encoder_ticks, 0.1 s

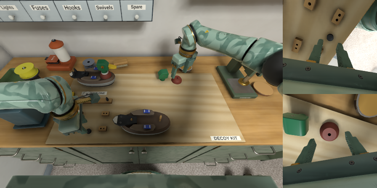R joints 87 25 -91 63 -125 98 -22, 591 -198 65, 1 -1 -100, 51 -86 1, 71. L joints 82 60 -96 141 104 -102 40, 300 219 70, 0 1 -100, -96 -27 0, 33. Torso joints 362. Base. Head 0 54. Camera 131 0 509, 59 0 -81, 0 -100 0
3040,2338,1007,2767,624,3166,1792,71,2984,2728,957,3649,3228,884,2498,33,362,0,0,2048,2048,2661

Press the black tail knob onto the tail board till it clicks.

3040,2337,1007,2767,624,3166,1792,71,2947,2727,948,3636,3176,904,2484,33,362,0,0,2048,2050,2662
